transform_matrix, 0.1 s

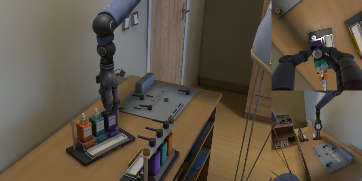R 760 -173 162, 0 0 -100, -42 91 0, 29, tips 0 -26 177, 15 25 178, -15 25 179. Base. Camera 705 1090 841, -5 -90 -43, -100 5 1
matrix: -0.906 -0.424 0.001 0.760 -0.424 0.906 -0.001 -0.173 0.000 -0.001 -1.000 0.162; gripper: 0.029; thumb: 0.000 -0.026 0.177; index: 0.015 0.025 0.178; middle: -0.015 0.025 0.179
base: 0.000 0.000 0.000

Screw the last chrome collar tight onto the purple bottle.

matrix: -0.668 -0.744 0.008 0.761 -0.744 0.668 0.003 -0.173 -0.008 -0.004 -1.000 0.161; middle: -0.015 0.026 0.179
